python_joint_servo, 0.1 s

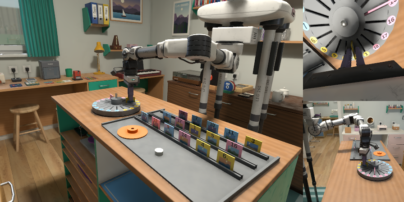R joints -6 103 95 103 79 82 -65, 596 -356 55, 0 -1 -100, -50 -86 0, 14. Torso joints 625. Base. Camera 1288 346 336, -74 -60 -29, -63 77 2
arm.servo_j([-0.112, 1.791, 1.661, 1.799, 1.379, 1.431, -1.137])
arm.gripper.move(0.014)
torso.move(0.625)
base.move(0.000, 0.000, 0.000)

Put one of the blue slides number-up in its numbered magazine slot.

arm.servo_j([-0.113, 1.798, 1.652, 1.798, 1.371, 1.438, -1.135])
